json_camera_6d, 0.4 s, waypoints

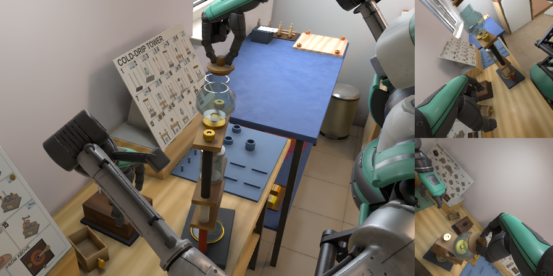R 24 -159 738, -5 82 56, -98 -13 12, 7, tips 15 29 124, 16 57 125, 6 45 63, -11 43 56, -22 42 51. L -138 112 666, -4 83 55, -20 53 -82, 50, tips 15 -2 124, 15 -91 125, 6 -43 75, -10 -40 66, -22 -39 59. Base. Camera 1565, 4 -83 -55
{"right": {"position": [0.024, -0.159, 0.738], "rotation": [-0.171, 0.549, -0.818, -0.984, -0.134, 0.116], "gripper": 0.007, "thumb": [0.015, 0.029, 0.124], "index": [0.016, 0.057, 0.125], "middle": [0.006, 0.045, 0.063], "ring": [-0.011, 0.043, 0.056], "little": [-0.022, 0.042, 0.051]}, "left": {"position": [-0.138, 0.112, 0.666], "rotation": [0.979, 0.145, -0.144, -0.200, 0.532, -0.823], "gripper": 0.050, "thumb": [0.015, -0.002, 0.124], "index": [0.015, -0.091, 0.125], "middle": [0.006, -0.043, 0.075], "ring": [-0.010, -0.040, 0.066], "little": [-0.022, -0.039, 0.059]}, "base": [0.000, 0.000, 0.000]}

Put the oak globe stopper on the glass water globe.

{"right": {"position": [0.022, -0.153, 0.739], "rotation": [-0.174, 0.544, -0.821, -0.983, -0.141, 0.116], "gripper": 0.000, "thumb": [0.016, 0.039, 0.121], "index": [0.018, 0.047, 0.121], "middle": [0.006, 0.045, 0.063], "ring": [-0.011, 0.044, 0.055], "little": [-0.021, 0.041, 0.051]}, "left": {"position": [-0.138, 0.111, 0.666], "rotation": [0.979, 0.145, -0.144, -0.200, 0.532, -0.823], "gripper": 0.050, "thumb": [0.015, -0.002, 0.124], "index": [0.015, -0.092, 0.125], "middle": [0.006, -0.043, 0.074], "ring": [-0.010, -0.040, 0.066], "little": [-0.021, -0.039, 0.059]}, "base": [0.000, 0.000, 0.000]}
